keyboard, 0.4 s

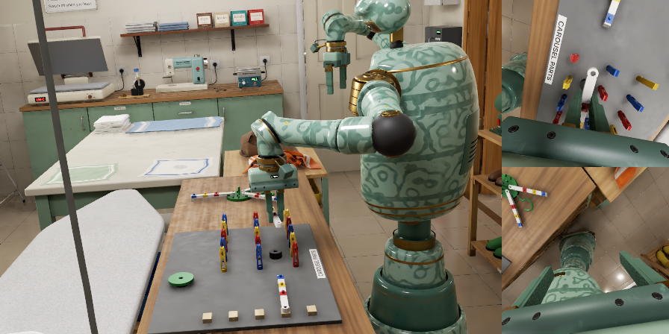R 270 270 1903, 0 100 0, 48 0 88, 110. L 27 480 1276, 0 100 -2, -99 0 -12, 13. Base. Camera 598, -2 27 96, 100 7 0

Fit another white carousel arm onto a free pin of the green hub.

L> a26 w109 q3 x13
